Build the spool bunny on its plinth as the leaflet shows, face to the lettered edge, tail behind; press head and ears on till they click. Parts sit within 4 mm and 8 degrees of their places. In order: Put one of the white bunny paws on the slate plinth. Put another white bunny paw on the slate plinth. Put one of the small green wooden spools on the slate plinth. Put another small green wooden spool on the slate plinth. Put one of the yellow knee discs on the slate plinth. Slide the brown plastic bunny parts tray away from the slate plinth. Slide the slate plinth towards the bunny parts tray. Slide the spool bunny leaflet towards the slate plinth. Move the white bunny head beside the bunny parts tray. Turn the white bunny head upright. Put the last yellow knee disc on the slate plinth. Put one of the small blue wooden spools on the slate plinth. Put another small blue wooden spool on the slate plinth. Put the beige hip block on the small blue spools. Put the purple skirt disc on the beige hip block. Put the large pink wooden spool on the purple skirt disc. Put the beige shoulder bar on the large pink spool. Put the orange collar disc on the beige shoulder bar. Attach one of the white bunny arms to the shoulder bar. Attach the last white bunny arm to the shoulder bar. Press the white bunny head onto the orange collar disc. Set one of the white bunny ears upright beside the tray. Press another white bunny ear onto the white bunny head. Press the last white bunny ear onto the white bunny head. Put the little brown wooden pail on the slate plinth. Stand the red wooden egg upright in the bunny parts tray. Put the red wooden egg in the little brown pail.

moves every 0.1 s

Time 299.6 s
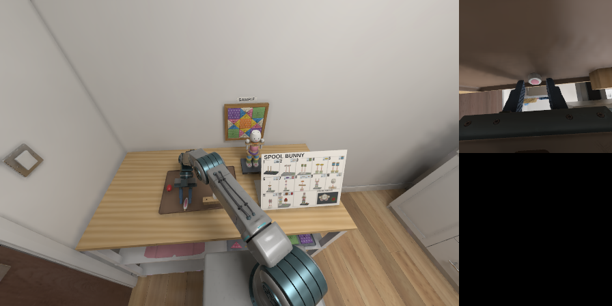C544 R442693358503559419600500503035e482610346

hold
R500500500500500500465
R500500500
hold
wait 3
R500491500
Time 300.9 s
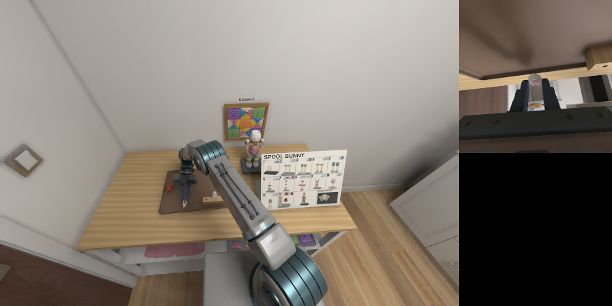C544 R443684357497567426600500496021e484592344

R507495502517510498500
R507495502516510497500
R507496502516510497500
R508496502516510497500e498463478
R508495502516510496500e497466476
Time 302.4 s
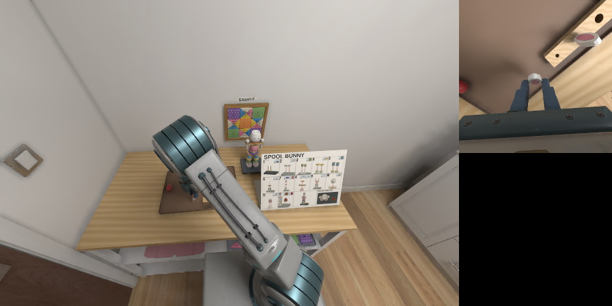C544 R455677360499600498584500446021e477551309

R511493501514510490500
R511493501513510489500
R511493501512510489500
R512493501512510488500
R512492501512510488500
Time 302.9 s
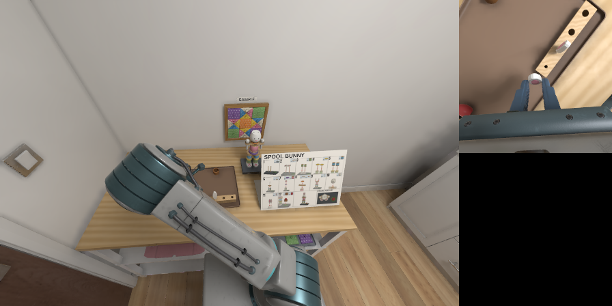C544 R461674361520596520572500430021e465554291

R512492500512510488500
R511493500511511488500
R511495500510510488500
R510498500509509488500
R508503499506506491500
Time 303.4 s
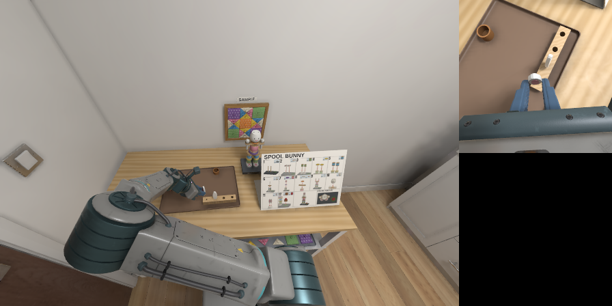C544 R467671360543585531558500419021e453566275

R505508499504504495500
R503508500502502497500
R502505500
hold
hold
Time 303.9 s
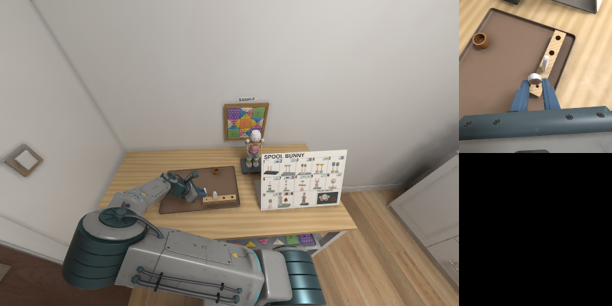C544 R468674360549581532555500417021e450572273

R500500500
hold
hold
R500505500
R500509499
R500512499
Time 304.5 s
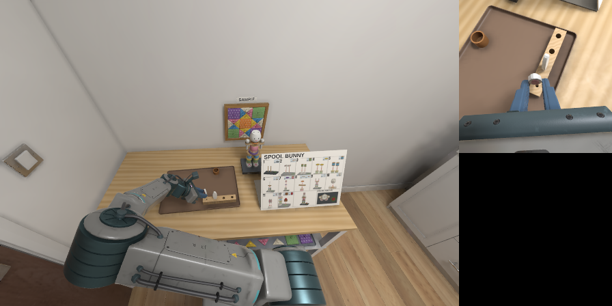C544 R468676360549581532555500417021e449574273

R500511499
R501510499
R500508500
R500507500
R500507500
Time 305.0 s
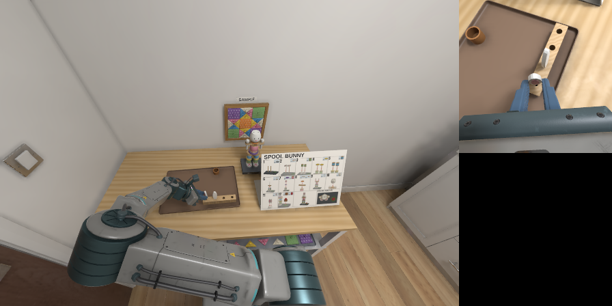C544 R468680360550581533555500417021e448577274

R500509500
R500510500
hold
R501506500
hold
hold
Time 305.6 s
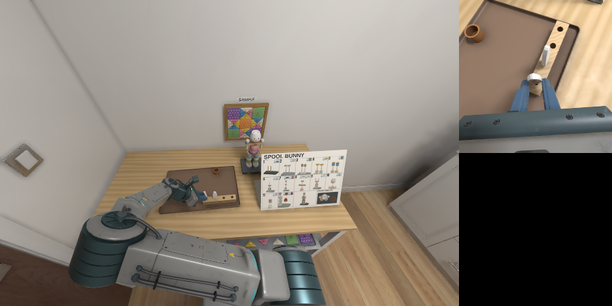C544 R468681360550580533555500417021e447578274

R501502500
R500500500
R499499499
R499498498
hold
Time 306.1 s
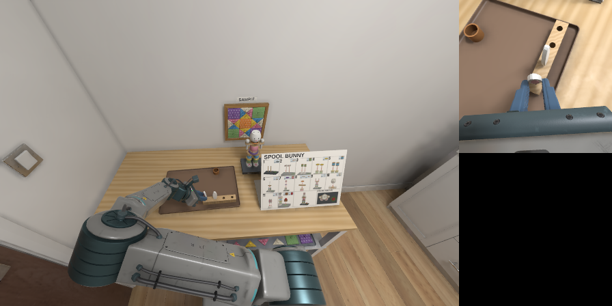C544 R467681359549581532555500417021e448577274

hold
hold
R500501501
R500502501
R500503501
R500504500
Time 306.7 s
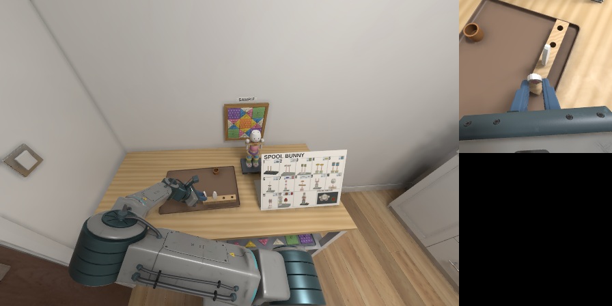C544 R467682360549581532555500417021e448578274

hold
hold
hold
R500501500
R500503500
R501505500
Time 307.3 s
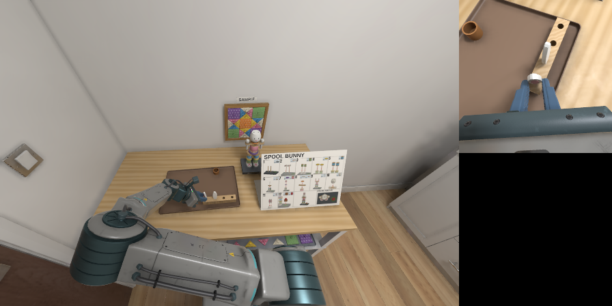C544 R467683360549581532555500417021e447579274

R501504500500500500510
hold
R500501500
hold
hold
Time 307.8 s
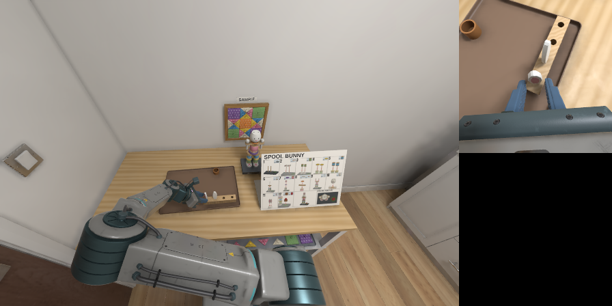C544 R467684360549581532555500417031e447579275

hold
hold
hold
hold
R500494500
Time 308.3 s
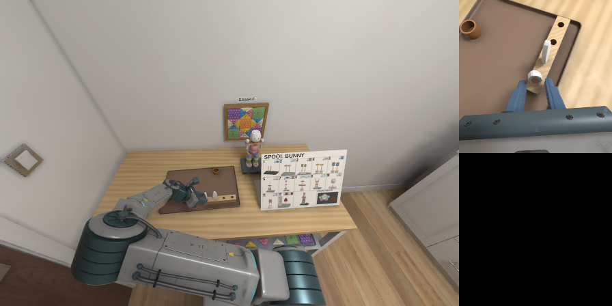C544 R467684360549581532555500417031e447579275

R500488500
R500482500
R500479500
R500475500
R501472500500501501500
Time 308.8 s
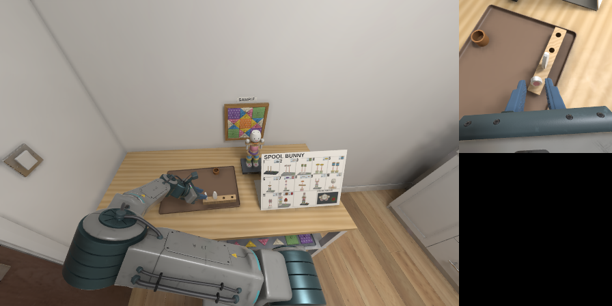C544 R467675360549581532555500417031e449573273

R504474500498503504500
R508479501495506508500
R511487502493508511500
R512493502493508513500
R513497502493509513500
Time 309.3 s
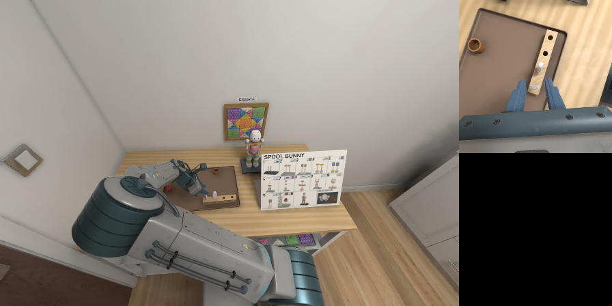C544 R472666360538590520546501411031e458559280

R513498501493509514500
R513498502493509514500
R512497502494509515491
R511497502494509515500
R511497502495509515500
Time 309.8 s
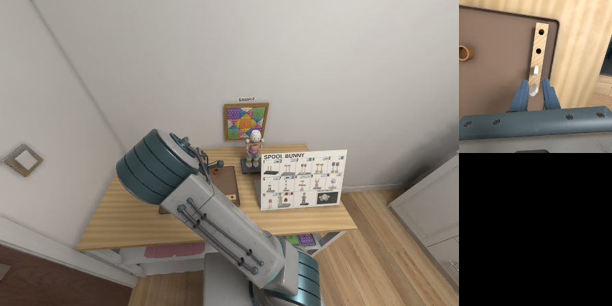C544 R477665361518598507533500406022e473547294

R510499503496508513500
R509503502497507512500
R506507502498505509500
R505510500498503505500
R502509500499501502500
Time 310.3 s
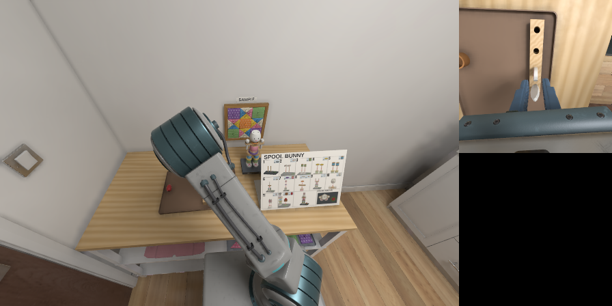C544 R481667362501600500523500403022e483543303

R500506500
R500502500500500501500
hold
R501500500
hold
hold
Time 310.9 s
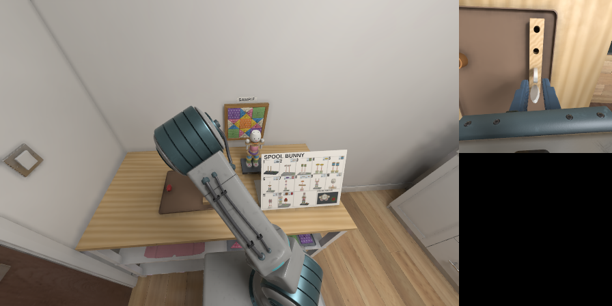C544 R481668362500600500523500403022e483544305

R499503500500504500500
R498507500500507500500
R498514500500507500500
R499520499500505500500
R500525500500503500500
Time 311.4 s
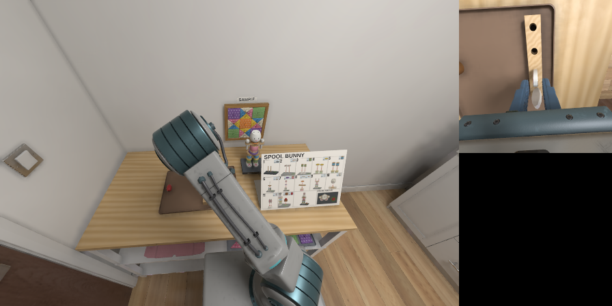C544 R481675362500600500514500401022e481547307

R500527499
R500525500
R500520500
R500511500
hold
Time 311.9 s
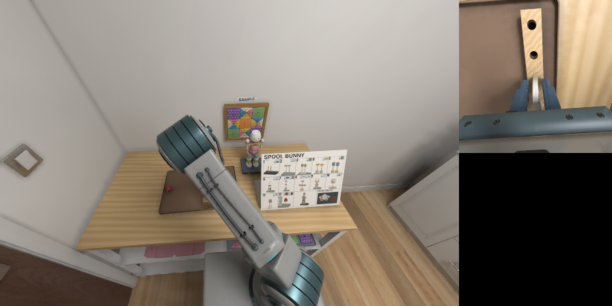C544 R480684362500600500513500401022e479553313

hold
R501500500500501500478
hold
R500500500500500500500
hold
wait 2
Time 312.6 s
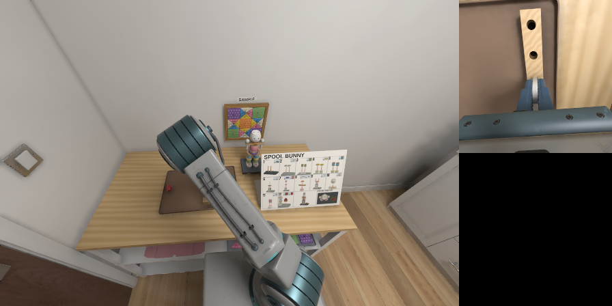C544 R480684362500600500513500401007e479553314

R500491500
R501482501500499500500
R503474504500495500500
R507473508500489500500
R509477512500484500500
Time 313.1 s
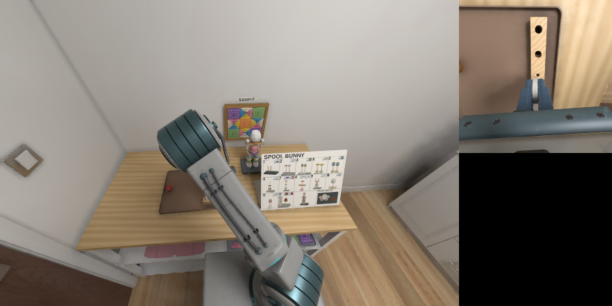C544 R482676364500600500520500402007e482548310

R512482514500481500500e512492502
R512485515499480500500
R512485515499480500500
R512485515500480500500
R512486514500480500500
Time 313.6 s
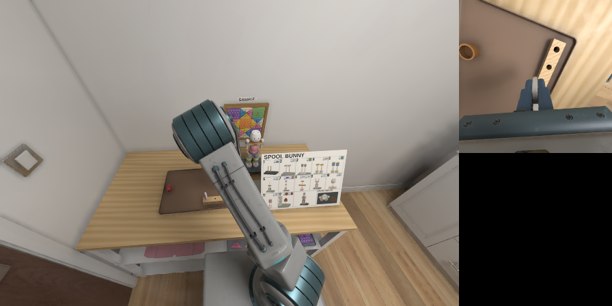C544 R488667371500600500552500414007e488544312

R511486515500480500500
R511485515500480500500
R512485515500480500500
R512485514500480500500
R512486514499480500500
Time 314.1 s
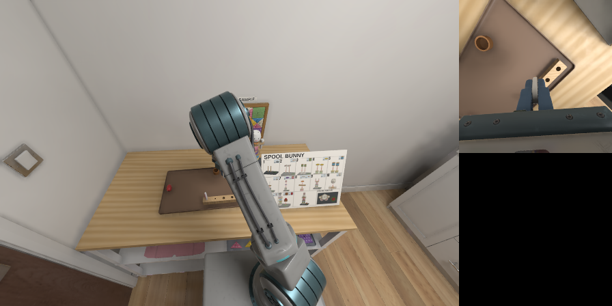C544 R494659379500600500580500440007e496541314

R512485515499480500500
R512486515499480500500
R511486515500480501500
R512486515500480501500
R512485514500480500500
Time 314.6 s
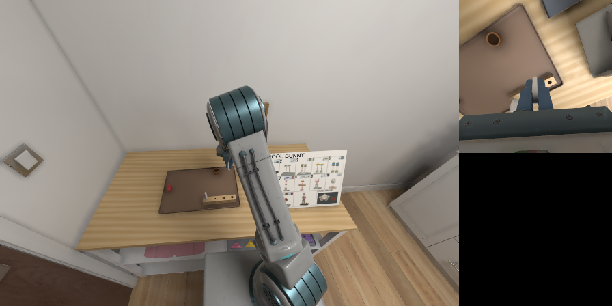C544 R499653386500600500595500468007e503540317

R512485515500480500500
R511485514500480500500
R512486515500480500500
R512486515500480500500
R512486515500480500500
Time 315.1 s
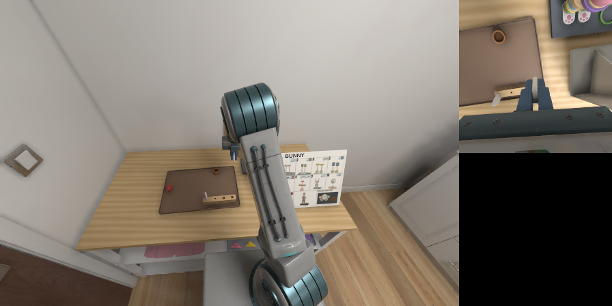C544 R506644394500600500600500506007e509539320

R512485515500480501500
R512485515500480501500
R512485515500480500500e508502506
R512486514500480500500e506502506
R511486514500480500500e508502506
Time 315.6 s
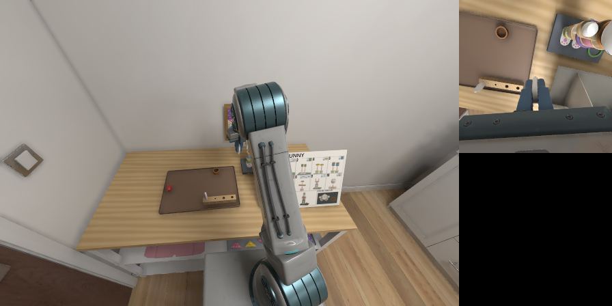C544 R511638400500600500593500537007e515539323

R512486515500480500500
R512486515500480500500
R512485515500480500500
R512485515500480500500
R512485515500480500500
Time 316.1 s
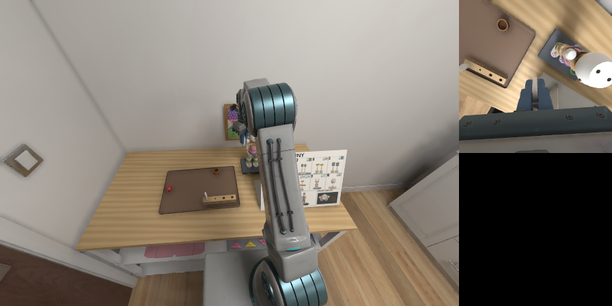C544 R518630409500600500572500570007e520541326

R512486515500480500500
R512486515500480500500
R512486514500480501500
R512485514500480501500
R512485515500480500500
